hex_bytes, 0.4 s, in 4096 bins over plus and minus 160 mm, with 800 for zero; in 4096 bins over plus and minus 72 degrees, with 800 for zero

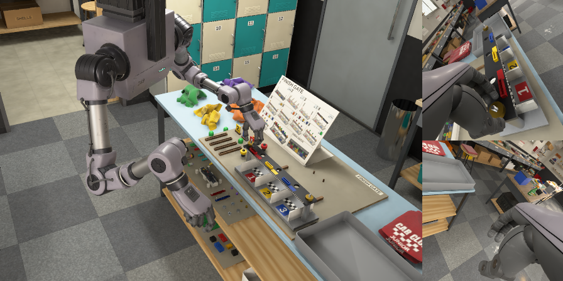R -1 879 854, 0 100 0, 87 0 -50, 43, tips 15 18 124, 23 76 125, 5 76 125, -11 40 65, -27 38 59. L 222 1034 1510, -2 100 0, -67 -1 74, 33, tips 14 -23 125, 23 -70 125, 5 -70 125, -11 -41 62, -27 -38 56. Base. Camera 1203, 2 57 82, 100 -4 0

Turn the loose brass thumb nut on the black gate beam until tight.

8008008008008008008F18008008008008008008008008008008008008008008007F07FD7FD7FE7FE2A7AB58087F180080080080080080080080380881C802809812800800800
